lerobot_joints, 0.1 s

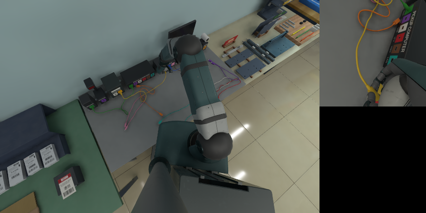R joints -25 65 80 19 -86, 624 223 72, 41 -47 -78, -13 82 -56, 1, tips 18 35 106, 19 57 107, 6 45 63. Torso joints 778. Base. Head 9 69. Camera -4 182 903, 36 5 -93, 15 -99 0
{"j1.pos": -24.6, "j2.pos": 65.1, "j3.pos": 79.6, "j4.pos": 19.5, "j5.pos": -85.6, "grip.pos": 1, "thumb_x.pos": 17.6, "thumb_y.pos": 35.1, "thumb_z.pos": 105.7, "index_x.pos": 18.8, "index_y.pos": 56.8, "index_z.pos": 107.4, "middle_x.pos": 6.5, "middle_y.pos": 44.9, "middle_z.pos": 62.7, "t1.pos": 777.7, "forward.pos": 0.0, "left.pos": 0.0, "turn_left.pos": 0.0, "pan.pos": 8.5, "tilt.pos": 68.8}

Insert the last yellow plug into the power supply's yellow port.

{"j1.pos": -25.3, "j2.pos": 68.9, "j3.pos": 73.5, "j4.pos": 25.6, "j5.pos": -96.7, "grip.pos": 0, "thumb_x.pos": 18.6, "thumb_y.pos": 41.1, "thumb_z.pos": 103.7, "index_x.pos": 19.8, "index_y.pos": 49.8, "index_z.pos": 103.4, "middle_x.pos": 6.5, "middle_y.pos": 44.7, "middle_z.pos": 62.8, "t1.pos": 777.7, "forward.pos": 0.0, "left.pos": 0.0, "turn_left.pos": 0.0, "pan.pos": 8.6, "tilt.pos": 68.8}
